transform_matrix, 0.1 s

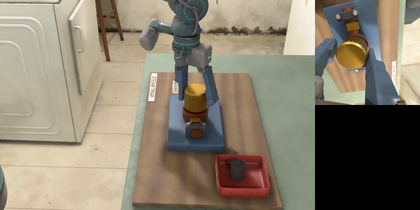R 605 267 100, 0 0 -100, -91 41 0, 69. Base. Camera 643 -634 691, -10 82 -57, 99 11 -2
matrix: -0.412 -0.911 -0.003 0.605 -0.911 0.412 0.001 0.267 0.000 0.004 -1.000 0.100; gripper: 0.069
base: 0.000 0.000 0.000

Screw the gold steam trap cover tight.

matrix: 0.126 -0.992 -0.003 0.602 -0.992 -0.126 -0.001 0.250 0.001 0.003 -1.000 0.100
